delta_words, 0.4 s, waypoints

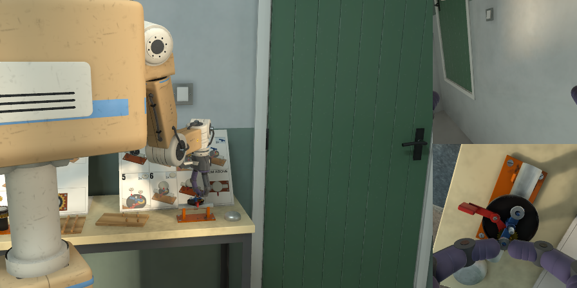R -51 472 1355, 0 100 0, -51 0 86, 6, tips 0 -12 130, 0 10 131. L -785 -64 966, 60 7 80, -80 4 60, 126, tips 0 75 146, 0 -74 147. Base. Camera 553, 0 21 98, 100 -1 0

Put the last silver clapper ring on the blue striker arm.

R down 5 tipaway 0 close 6t500508495i500489493 L right 0
